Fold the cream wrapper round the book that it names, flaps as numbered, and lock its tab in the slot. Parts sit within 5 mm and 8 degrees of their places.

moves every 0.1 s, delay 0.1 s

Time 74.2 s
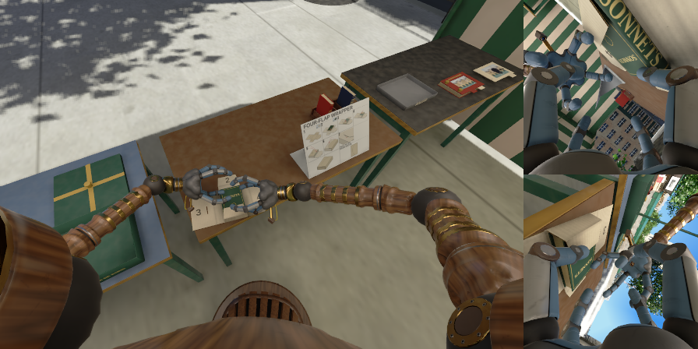C557 R475712361405529507477413544113t500435679i567500678m500567679r432500679e615633309 L459710376591534522467594492130t500575679i575500679m500425679r424500679e363643271

Rt500496500 L500502498
Rt500494500 L500499498t500520499
Rt500492500 L500494500
Rt500491501 L499491501t500516499e496494504
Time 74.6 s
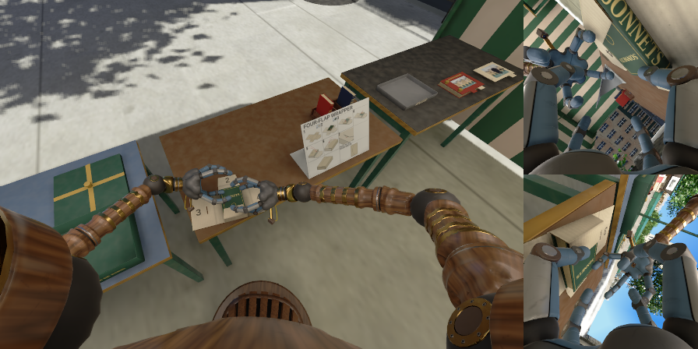C557 R475713360405529507477413544111t500437678i567500678m500567679r432500679e614633309 L459709376592534522467594492135t500579679i575500679m500425679r424500679e363643271

Rt500490501e499503497 L498494502t500511499
Rt500490501 L499497505t500505499
Rt500489501 L499499517500500502500t500501499
Rt500488501 L498502532499500505500t500498500e504492534
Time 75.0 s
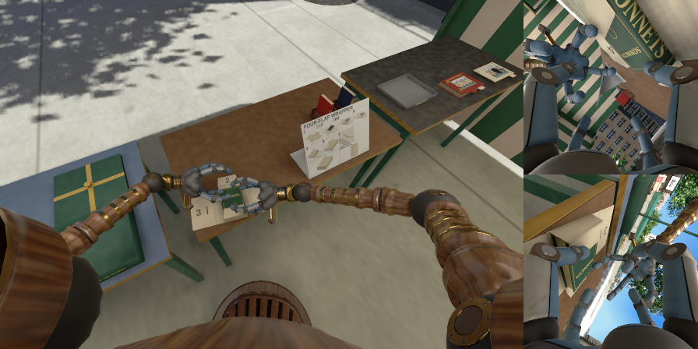C557 R475713360405529507477413544111t500436678i567500678m500567679r432500679e615633308 L458707379591534522467594492144t500588678i575500679m500425679r424500679e363641274

Rt500488501 L498504541499500506500t500495500e506488546
Rt500487501 L498505544499500506500t500492501e510488548
L497506539499499505500t500491501e513493540
Rt500486500 L498507530500499503500t500492501e514497531
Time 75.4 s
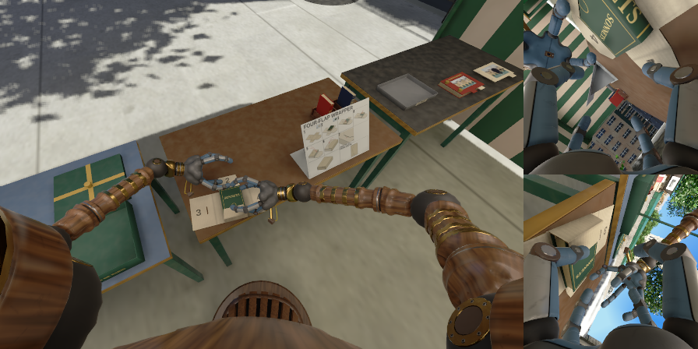C557 R475713360405529507477413544112t500436679i567500678m500567679r432500679e615633308 L457709397589542520459591490137t500582678i575500679m500425679r424500679e367637293

L499510519
Rt500485500 L500511511500499501500
Rt500485501 L501510505
Rt500484501 L500508503
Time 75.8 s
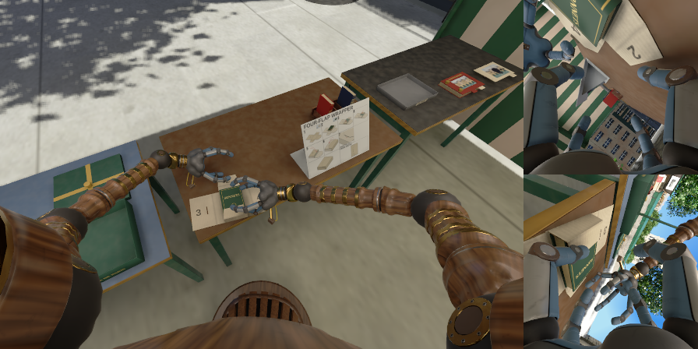C557 R475712360405529507477413544113t500435678i567500678m500567679r432500679e615633308 L456714405588543520458590490131t500576679i575500679m500425679r424500679e372638299

hold
Rt500484501
Rt500483501 L501499499
hold
